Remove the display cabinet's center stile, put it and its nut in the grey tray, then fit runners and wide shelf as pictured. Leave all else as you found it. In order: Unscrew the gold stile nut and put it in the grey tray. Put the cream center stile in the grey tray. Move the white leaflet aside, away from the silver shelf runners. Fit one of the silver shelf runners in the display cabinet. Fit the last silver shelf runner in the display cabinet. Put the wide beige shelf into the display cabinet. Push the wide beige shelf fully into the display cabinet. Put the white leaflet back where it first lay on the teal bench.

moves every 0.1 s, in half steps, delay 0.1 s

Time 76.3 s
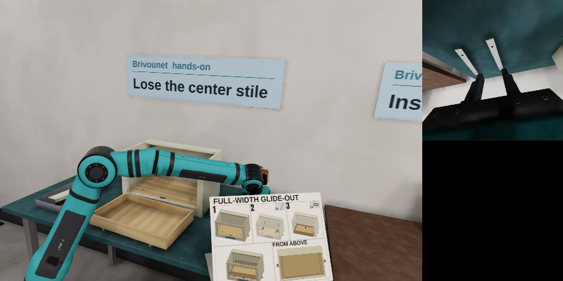C515 R562643522529575559409503542040

R499564507
hold
hold
R497498499
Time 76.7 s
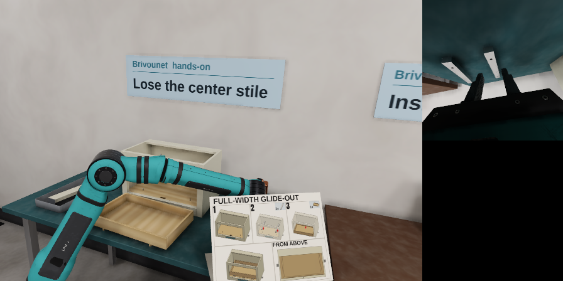C515 R563655525524573564407500536040

hold
hold
R498522501
R498546501
R499566503
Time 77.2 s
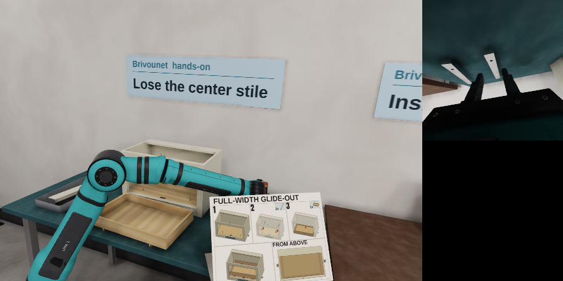C515 R563657525524573564407500536040

R498566501
R497546499
hold
hold
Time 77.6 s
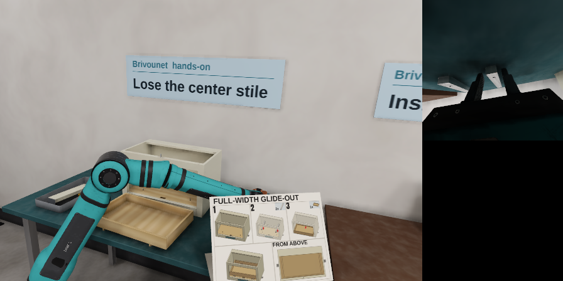C515 R563668525524573564407500536040

R497498499500500500460
hold
hold
hold
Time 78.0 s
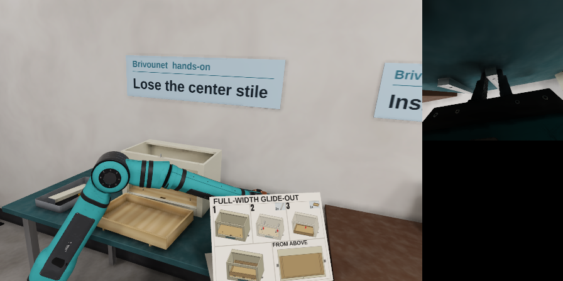C515 R563668525524573564407500536022

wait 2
R497464499
R495430498
R479394491501502497500
R459380482503502497500
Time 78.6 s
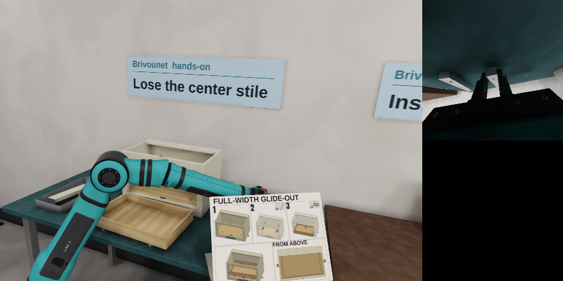C515 R563662525524574563407500535022

R433386470505504496500
R413398463
R400410458503504497500
R396414456503504497500
